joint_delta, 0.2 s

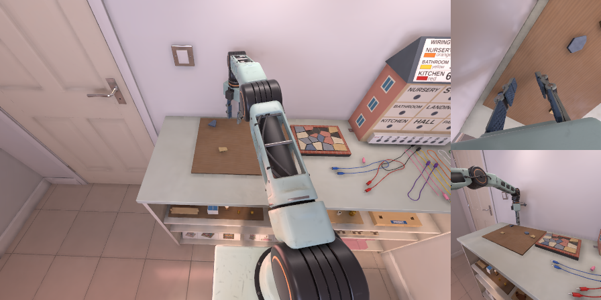R joints -11 74 -6 33 6 75 48, 714 113 73, -2 0 -100, -64 -77 2, 51. Torso joints 437. Base. Camera -4 137 707, 62 2 -78, 3 -100 0

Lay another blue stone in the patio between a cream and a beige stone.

B500531500
